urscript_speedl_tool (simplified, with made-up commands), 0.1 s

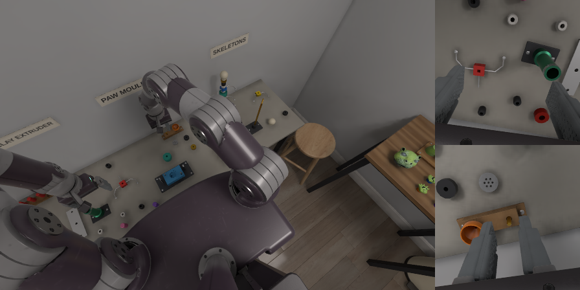R -255 796 476, 1 100 0, -88 0 -47, 28. L -440 697 141, -1 100 0, -81 -1 -59, 94. Base. Camera 889, 0 90 44, 100 0 0

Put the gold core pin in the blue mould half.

right: speedl(in_tool([-0.021, -0.009, 0.054, -0.02, -0.04, -0.15]), a=5)
right: rq_move(180)
left: speedl(in_tool([0.000, 0.000, 0.000, 0.00, 0.00, 0.00]), a=5)
left: rq_move(0)
set_base([0.000, 0.000, 0.00])
